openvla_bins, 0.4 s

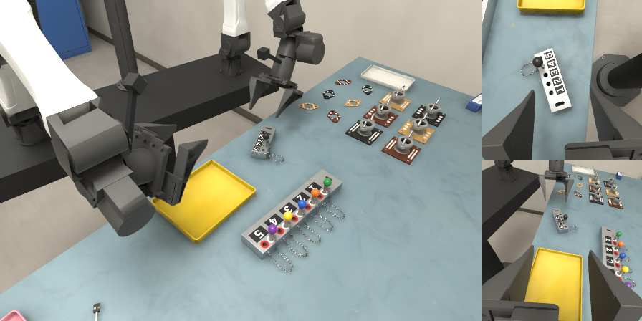R -98 -45 579, 53 -15 83, 81 38 -45, 75. L 63 -136 847, -28 94 21, -86 -34 38, 75. Camera 565, 4 -73 -68

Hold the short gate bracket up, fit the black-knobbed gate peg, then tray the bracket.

128 128 128 128 128 128 255 129 132 131 129 125 128 255
